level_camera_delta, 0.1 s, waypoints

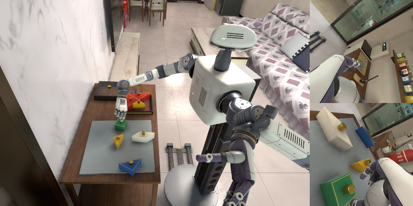R -187 941 986, -29 94 -15, 30 -6 -95, 31, tips 15 15 124, 15 78 125, 6 44 74, -10 40 66, -21 39 59. L 151 412 233, -92 7 -39, -39 -36 85, 96, tips 15 12 123, 21 -106 124, 4 -106 125, -13 -107 122, -28 -104 102. Base. Camera 1048, 3 63 78, 100 -5 0

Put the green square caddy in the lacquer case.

R500503500500500500493t500505500i500495500m500499500r500500500l500500500 L500500500 B500500501
